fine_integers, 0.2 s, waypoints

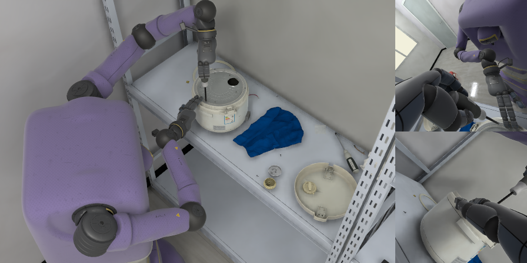R 414 235 118, 44 35 -83, 51 66 55, 33, tips 58 77 72, 26 126 89, 7 126 89. L 472 249 346, 2 6 -100, 18 98 6, 21, tips 17 -21 105, 26 -58 107, 7 -58 107. Camera 282 -862 1445, 8 61 -79, 98 -20 -6
41369,23505,11827,9287,25801,7202,3255,5823,7749,7245,2632,12563,8942,718,12563,8942,47203,24948,34642,2869,31102,930,2134,1684,-2133,10545,2632,-5825,10671,718,-5828,10672

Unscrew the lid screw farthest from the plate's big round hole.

41408,23480,11688,9317,25831,7107,3060,5815,7749,7253,2632,12370,9140,718,12369,9140,47307,24986,34397,2863,31103,931,636,2154,-5626,8948,2632,-3353,9464,718,-4355,10165
